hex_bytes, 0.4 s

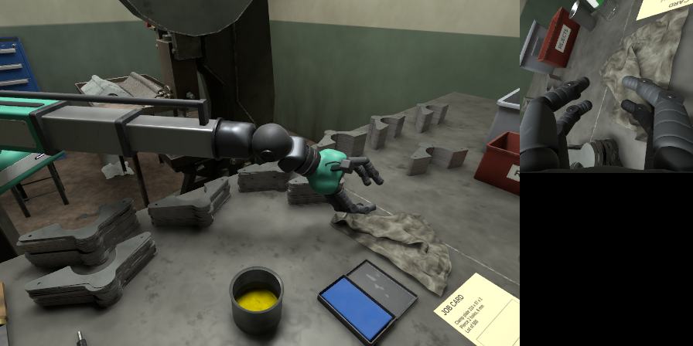R 230 361 511, 86 51 4, -36 66 -66, 41, tips 18 -29 146, 18 29 146, -18 29 146, -18 -29 146. Camera 1220, 0 52 86, 100 1 0

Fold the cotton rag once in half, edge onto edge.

8857639E18A86F83EDABC800800800800800800800800800800800800
